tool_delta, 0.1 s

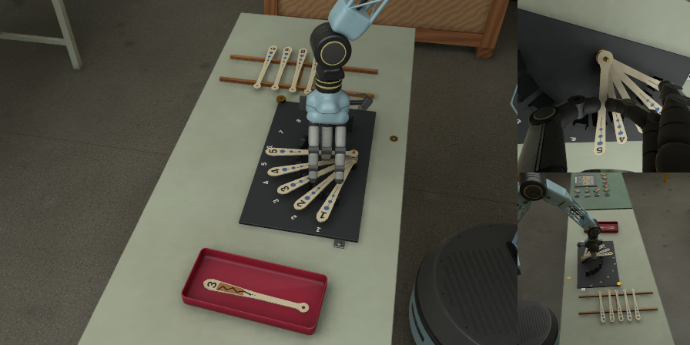R 130 959 1010, 0 98 -17, -7 -17 -98, 5, tips 0 -17 158, 30 101 174, 0 12 160, -30 94 176. Camera 1008, -2 71 70, 100 4 0

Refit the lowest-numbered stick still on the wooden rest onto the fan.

R500499507500500500495t500503498i500500500m500492496r500500500
